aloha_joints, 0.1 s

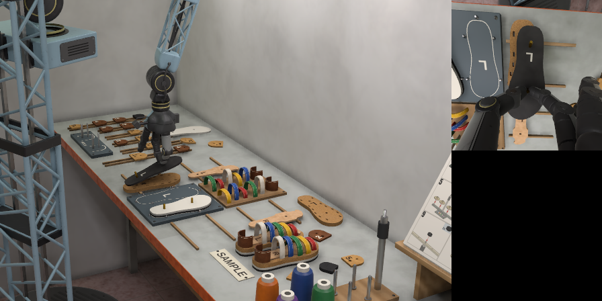R joints 36 65 0 134 -1 -19 -101, 352 -209 93, 0 1 -100, 41 91 1, 0, tips 0 -11 175, 30 110 169, 0 12 178, -30 110 169. Torso joints 791. Base. Camera -1354 -1748 1020, 75 56 -36, 60 -80 1
[0.627, 1.141, 0.002, 2.334, -0.013, -0.324, -1.759, 0.00, 0.000, -0.011, 0.175, 0.030, 0.110, 0.169, 0.000, 0.012, 0.178, -0.030, 0.110, 0.169, 0.791, 0.000, 0.000, 0.000]

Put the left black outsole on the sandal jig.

[0.738, 1.134, -0.030, 2.303, -0.111, -0.286, -1.789, 0.00, 0.000, 0.014, 0.161, 0.030, 0.109, 0.169, 0.000, -0.028, 0.153, -0.030, 0.109, 0.169, 0.791, 0.000, 0.000, 0.000]
